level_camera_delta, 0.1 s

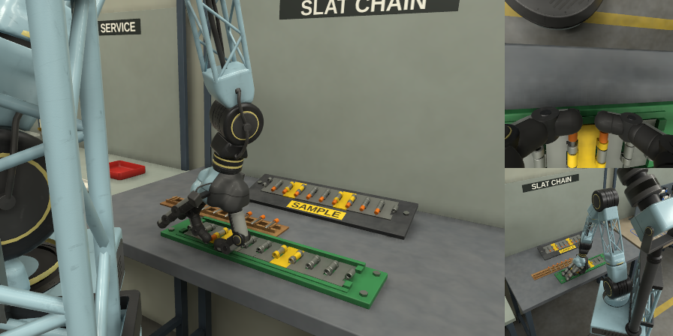R -78 370 741, -18 98 10, -82 -21 53, 12, tips 0 -19 158, 30 117 164, 0 16 160, -30 117 163. Camera 394, 1 26 96, 100 -2 0

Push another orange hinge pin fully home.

R502500509500500500501t500500500i500507494m500500500r500507494
